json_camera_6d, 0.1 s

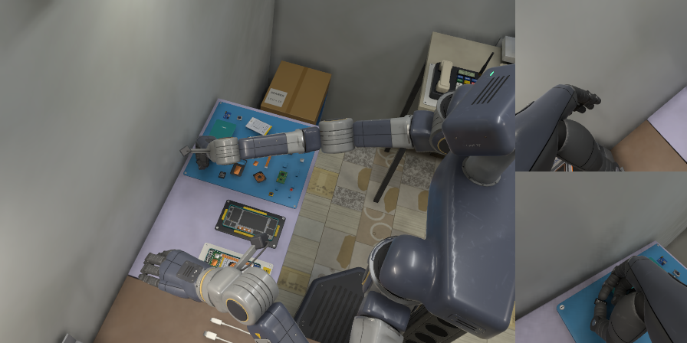R -183 -30 1432, -30 57 76, -22 -82 52, 0, tips 17 36 106, 19 55 108, 6 43 68, -10 41 60, -21 40 54. L -153 206 900, -26 42 87, 84 55 -1, 96, tips 15 12 123, 21 -106 124, 4 -106 125, -12 -107 122, -28 -104 102. Base. Camera 2029, 4 -55 -84
{"right": {"position": [-0.183, -0.030, 1.432], "rotation": [-0.926, 0.011, -0.377, -0.224, -0.821, 0.525], "gripper": 0.000, "thumb": [0.017, 0.036, 0.106], "index": [0.019, 0.055, 0.108], "middle": [0.006, 0.043, 0.068], "ring": [-0.010, 0.041, 0.060], "little": [-0.021, 0.040, 0.054]}, "left": {"position": [-0.153, 0.206, 0.900], "rotation": [0.479, -0.725, 0.495, 0.837, 0.546, -0.010], "gripper": 0.096, "thumb": [0.015, 0.012, 0.123], "index": [0.021, -0.106, 0.124], "middle": [0.004, -0.106, 0.125], "ring": [-0.012, -0.107, 0.122], "little": [-0.028, -0.104, 0.102]}, "base": [0.000, 0.000, 0.000]}

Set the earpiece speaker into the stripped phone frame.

{"right": {"position": [-0.183, -0.031, 1.430], "rotation": [-0.926, 0.011, -0.376, -0.223, -0.821, 0.525], "gripper": 0.000, "thumb": [0.017, 0.038, 0.105], "index": [0.019, 0.053, 0.107], "middle": [0.006, 0.043, 0.069], "ring": [-0.011, 0.041, 0.060], "little": [-0.021, 0.040, 0.054]}, "left": {"position": [-0.153, 0.206, 0.900], "rotation": [0.479, -0.725, 0.495, 0.838, 0.546, -0.011], "gripper": 0.096, "thumb": [0.015, 0.012, 0.123], "index": [0.021, -0.106, 0.124], "middle": [0.004, -0.106, 0.125], "ring": [-0.012, -0.107, 0.122], "little": [-0.028, -0.104, 0.102]}, "base": [0.000, 0.000, 0.000]}
